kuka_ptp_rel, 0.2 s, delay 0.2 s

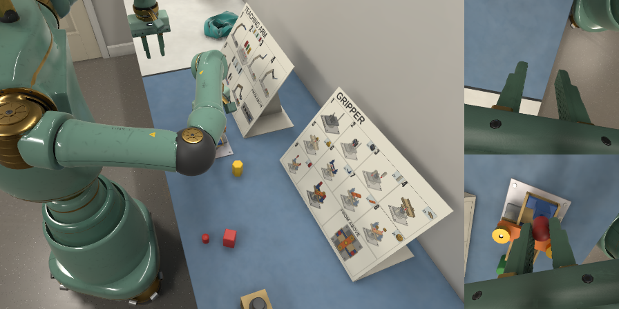R joints 92 26 -90 99 -130 106 96, 481 -82 146, 0 0 -100, -83 -56 0, 18. L joints 106 48 -84 130 140 -119 33, 373 174 259, 0 1 -100, -100 0 0, 33. Torso joints 287. Base. Camera 316 -755 847, 20 61 -77, 95 -31 0

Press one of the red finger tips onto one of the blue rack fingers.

R: PTP_REL {A1 0.02, A2 -0.29, A3 0.00, A4 -0.38, A5 0.03, A6 0.00, A7 -0.09}
R: GRIP(10.2)
